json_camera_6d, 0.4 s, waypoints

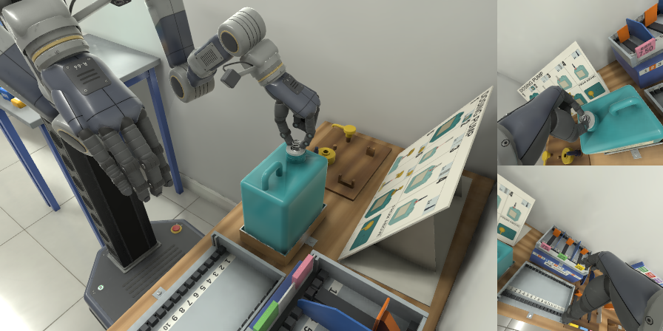R -147 -6 470, 5 75 66, 74 42 -53, 96, tips 15 -12 123, 21 106 124, 4 106 125, -13 107 122, -28 104 102. L 98 -49 748, 8 76 65, -88 -25 40, 4, tips 16 -33 123, 16 -60 124, 7 -45 63, -10 -43 56, -22 -42 51. Base. Camera 694, -5 -75 -66
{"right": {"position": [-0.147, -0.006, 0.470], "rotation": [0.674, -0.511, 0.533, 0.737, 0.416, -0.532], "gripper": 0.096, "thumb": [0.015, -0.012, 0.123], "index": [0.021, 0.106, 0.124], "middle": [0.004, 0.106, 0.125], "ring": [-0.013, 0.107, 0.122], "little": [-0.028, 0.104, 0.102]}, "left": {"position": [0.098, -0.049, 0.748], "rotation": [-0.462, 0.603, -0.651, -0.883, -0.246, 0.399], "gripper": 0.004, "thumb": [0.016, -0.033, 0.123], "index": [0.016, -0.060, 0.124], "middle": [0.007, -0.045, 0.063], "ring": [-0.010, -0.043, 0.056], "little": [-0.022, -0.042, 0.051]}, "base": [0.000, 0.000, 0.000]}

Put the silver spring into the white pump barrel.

{"right": {"position": [-0.146, -0.006, 0.470], "rotation": [0.674, -0.512, 0.533, 0.737, 0.415, -0.533], "gripper": 0.096, "thumb": [0.015, -0.012, 0.123], "index": [0.021, 0.106, 0.124], "middle": [0.004, 0.106, 0.125], "ring": [-0.013, 0.107, 0.122], "little": [-0.028, 0.104, 0.102]}, "left": {"position": [0.098, -0.049, 0.748], "rotation": [-0.462, 0.608, -0.646, -0.884, -0.254, 0.393], "gripper": 0.004, "thumb": [0.016, -0.032, 0.123], "index": [0.016, -0.060, 0.124], "middle": [0.006, -0.045, 0.063], "ring": [-0.010, -0.043, 0.056], "little": [-0.021, -0.042, 0.050]}, "base": [0.000, 0.000, 0.000]}
